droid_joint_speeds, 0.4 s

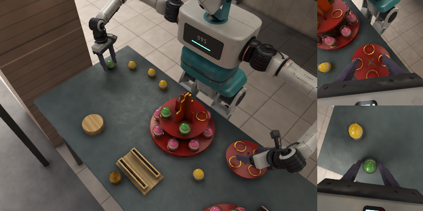R joints 101 93 -110 109 -86 81 -87, 335 -453 807, -3 13 -99, 98 20 0, 70. L joints 90 89 -95 95 -61 97 -111, 311 417 865, -25 -47 -85, -88 47 0, 90. Torso joints 291. Base. Camera 914 458 1832, -44 -40 -80, -68 73 0

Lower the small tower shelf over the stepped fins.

[0.00, 0.00, 0.00, 0.00, 0.00, 0.00, 0.00, 0.64, 0.00, 0.00, 0.00, 0.00, 0.00, 0.00, 0.00, 0.29, 0.000, 0.000, 0.000, 0.000]
